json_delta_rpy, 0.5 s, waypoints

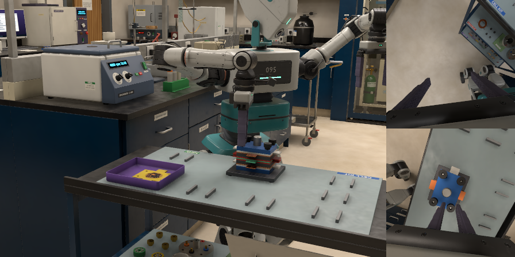R 478 -308 122, 0 0 -100, 80 -60 0, 33. L 336 355 256, 0 0 -100, 0 -100 0, 128. Base. Camera 1742 -1033 521, -89 39 -24, 40 92 1

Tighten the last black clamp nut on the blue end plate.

{"right": {"position": {"x": 0.3, "y": 0.2, "z": 0.8}, "rotation": {"roll": -0.2, "pitch": 0.3, "yaw": 65.5}}, "left": {"position": {"x": 0.3, "y": -0.2, "z": -0.1}}, "base": {"forward": -0.1, "left": 0.0, "turn_left": 0.0}}
